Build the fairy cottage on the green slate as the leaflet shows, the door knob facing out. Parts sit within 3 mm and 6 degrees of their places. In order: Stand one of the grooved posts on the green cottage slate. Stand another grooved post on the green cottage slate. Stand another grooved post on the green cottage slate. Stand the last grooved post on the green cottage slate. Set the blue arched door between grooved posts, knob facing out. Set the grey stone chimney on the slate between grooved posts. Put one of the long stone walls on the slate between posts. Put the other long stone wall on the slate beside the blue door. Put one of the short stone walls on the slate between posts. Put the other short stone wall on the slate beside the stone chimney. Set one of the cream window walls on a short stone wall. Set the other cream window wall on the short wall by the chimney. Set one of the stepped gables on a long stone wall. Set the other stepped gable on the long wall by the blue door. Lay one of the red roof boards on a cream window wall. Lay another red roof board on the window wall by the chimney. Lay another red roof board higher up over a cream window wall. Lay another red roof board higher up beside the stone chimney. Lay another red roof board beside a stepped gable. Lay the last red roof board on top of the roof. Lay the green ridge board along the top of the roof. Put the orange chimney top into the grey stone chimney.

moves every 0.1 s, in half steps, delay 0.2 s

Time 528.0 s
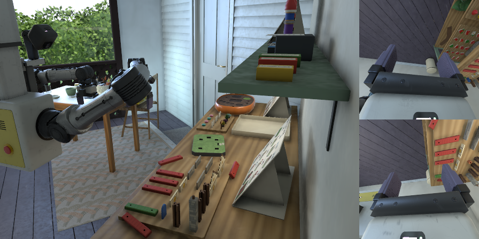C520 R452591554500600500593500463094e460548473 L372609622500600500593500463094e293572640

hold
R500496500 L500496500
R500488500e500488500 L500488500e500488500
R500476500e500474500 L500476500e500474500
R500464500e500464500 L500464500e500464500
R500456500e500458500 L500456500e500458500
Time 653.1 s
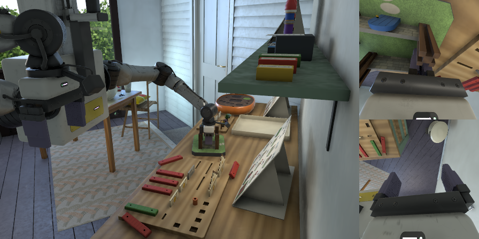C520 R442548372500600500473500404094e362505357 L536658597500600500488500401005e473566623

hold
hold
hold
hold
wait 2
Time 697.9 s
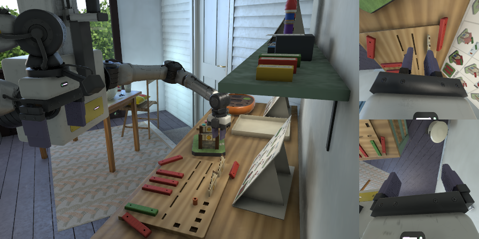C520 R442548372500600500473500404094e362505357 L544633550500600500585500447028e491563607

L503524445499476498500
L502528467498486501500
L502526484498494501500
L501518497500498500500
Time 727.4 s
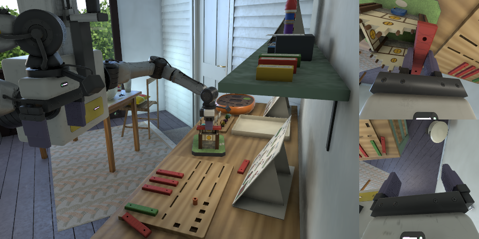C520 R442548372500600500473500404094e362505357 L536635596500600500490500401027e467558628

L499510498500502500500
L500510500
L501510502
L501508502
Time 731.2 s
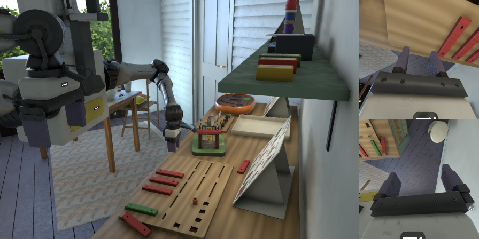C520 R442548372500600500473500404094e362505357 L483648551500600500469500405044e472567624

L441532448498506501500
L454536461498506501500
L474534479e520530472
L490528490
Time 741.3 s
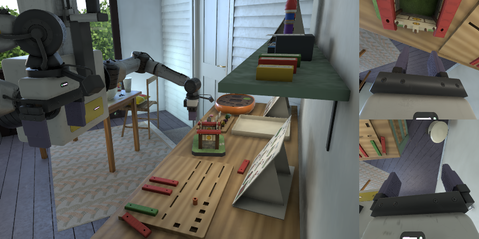C520 R442548372500600500473500404094e362505357 L512628603500600500484500401045e444552637

L465528405498506501500
L465528405500508500500
L463528407500508500500
L462526405498506501500e556520479
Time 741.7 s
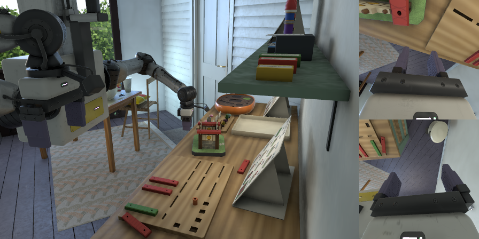C520 R442548372500600500473500404094e362505357 L505633585500600500480500402045e451555635

L465526405498506501500e563520472
L467526404499506498500e569526463
L463528407500506500500e570534457
L463528407500508500500e575534450
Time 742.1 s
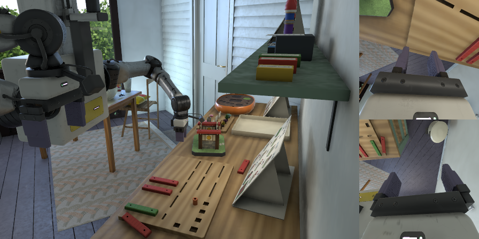C520 R442548372500600500473500404094e362505357 L497639564500600500475500403045e465560629

L463526407500508500500
L463526407500506500500
L462528405498506501500
L465526405498506501500
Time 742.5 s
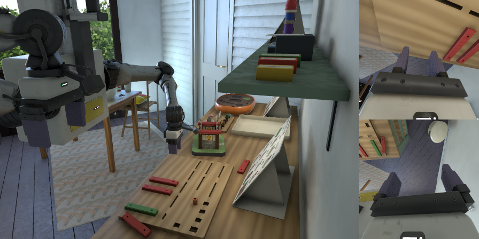C520 R442548372500600500473500404094e362505357 L488646540500600500469501405045e481569616

L467526409500506500500
L470532424500506500500e546546418
L476538439
L486534466500502500500
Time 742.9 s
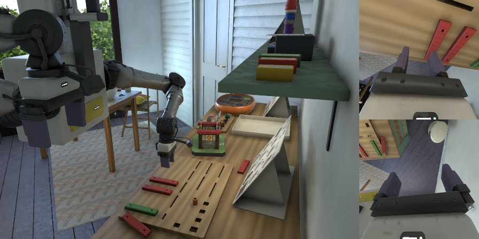C520 R442548372500600500473500404094e362505357 L481652523500600500465500406045e494581598

L494528487
L499520498
L500510500
hold
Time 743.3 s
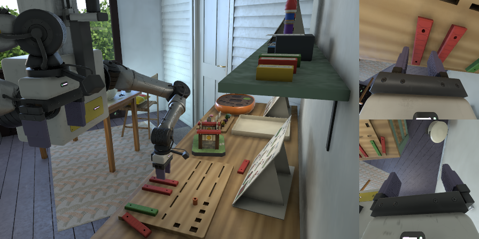C520 R442548372500600500473500404094e362505357 L479659516500600501464500407045e495586592

hold
L500500500
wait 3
L500508500
L498518501
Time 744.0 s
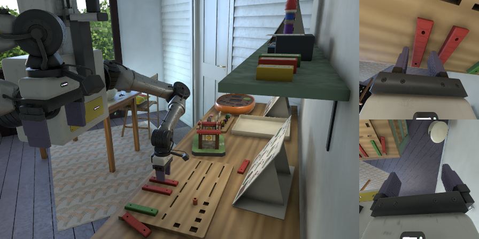C520 R442548372500600500473500404094e362505357 L479659516500600500464500407045e495587592

L498528501
L500530500
L502520499
L500508500
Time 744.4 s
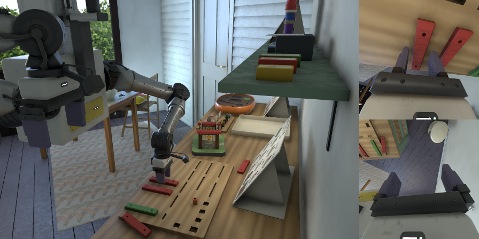C520 R442548372500600500473500404094e362505357 L478664516500600500464500407045e494589591

hold
L501502502
L501500502500500500460
L500500500500500500460
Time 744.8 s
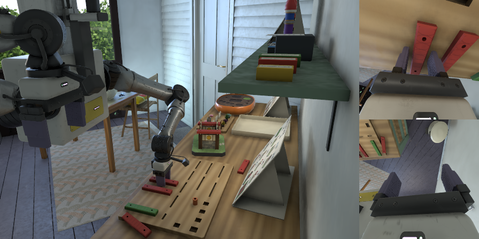C520 R442548372500600500473500404094e362505357 L478666516500600500464500407045e494590591

L500500500500500500460
L500500500500500500460
hold
hold
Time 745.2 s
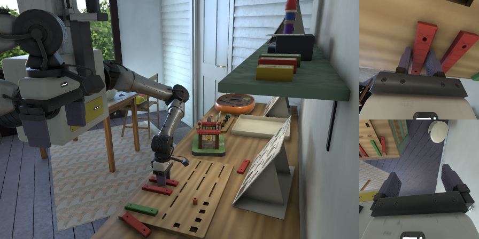C520 R442548372500600500473500404094e362505357 L479666516500600500464500407028e494590591

hold
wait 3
L500490500
L500478500
L503464505
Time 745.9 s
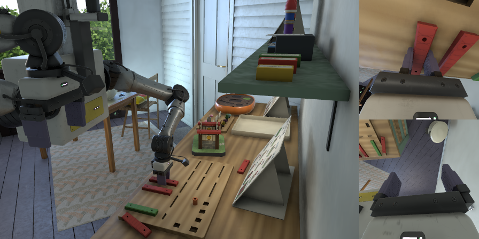C520 R442548372500600500473500404094e362505357 L478665516500600500464500407027e494590591

L509454513e505466518
L522458533500496500500
L537468555500494500500
L545472571500494500500
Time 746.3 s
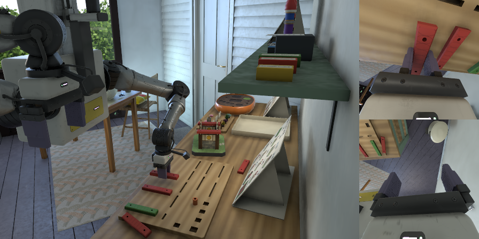C520 R442548372500600500473500404094e362505357 L481656520500600500465500406027e494583596

L553470578500494500500
L556468583500492500500
L556468583500492500500
L556468583500492500500
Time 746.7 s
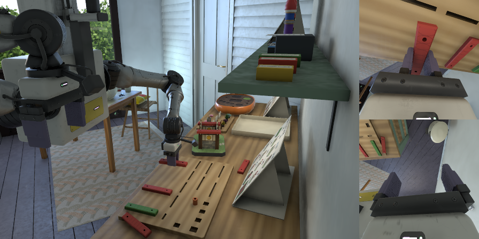C520 R442548372500600500473500404094e362505357 L492650536500600500470500405027e485572612

L555470581500492500500e453454549
L555470581500492500500
L556468583500492500500
L556468583500494500500
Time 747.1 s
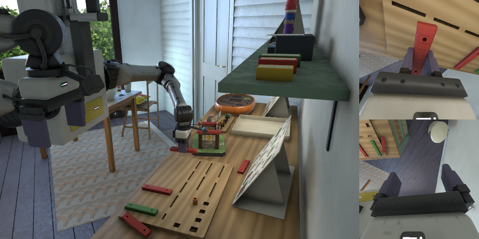C520 R442548372500600500473500404094e362505357 L504643555500600499476499403027e474563623

L555468581502494499500
L555468581502492499500
L555470581500492500500
L556470583500492500500
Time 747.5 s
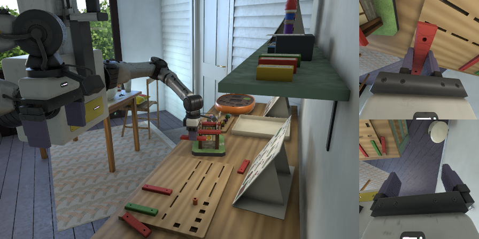C520 R442548372500600500473500404094e362505357 L517636573500600500481500402027e465558629

L556468583502492499500
L554468579502492499500
L550474575500494500500
L543492563500494500500
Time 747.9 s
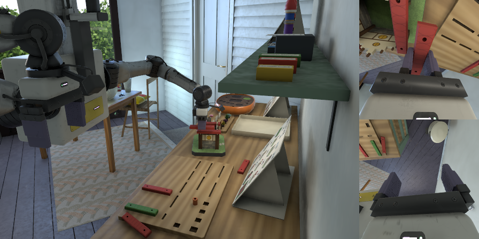C520 R442548372500600500473500404094e362505357 L530628593500600500487500401027e462556631

L533508548
L517520525502498499500
L506522508
L501516502
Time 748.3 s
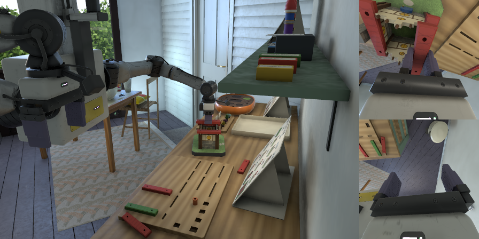C520 R442548372500600500473500404094e362505357 L536630601500600499490499401027e464557630

L500508500
hold
hold
L500500500
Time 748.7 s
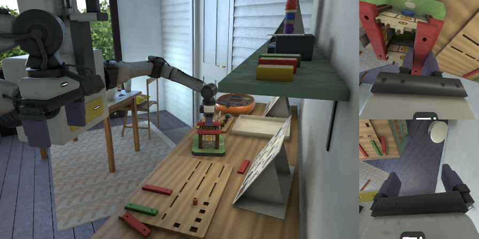C520 R442548372500600500473500404094e362505357 L536632602500600500490500401027e464558629

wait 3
L502502499
L502504499
L502506499
L502508499
L502510499500502500500
